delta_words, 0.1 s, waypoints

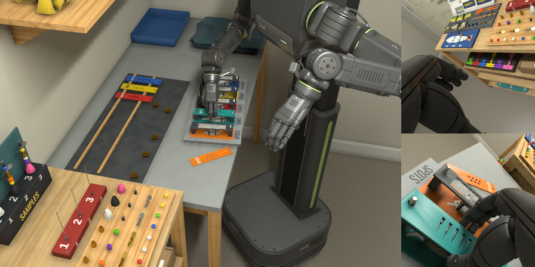R 29 1087 1331, 1 100 -2, -13 -2 -99, 35, tips 13 14 105, 20 61 106, 6 61 106, -8 36 47, -18 36 43. L 192 757 829, 0 100 0, 77 0 64, 81, tips 13 10 103, 18 -89 104, 3 -90 105, -11 -90 102, -24 -88 86. Base. Camera 1963, -1 67 74, 100 2 0

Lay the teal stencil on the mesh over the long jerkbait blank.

R right 0 tipaway 0 open 3t500499500i500502500m500502500r500499501l500499501 L right 0 tipaway 0 B500500500
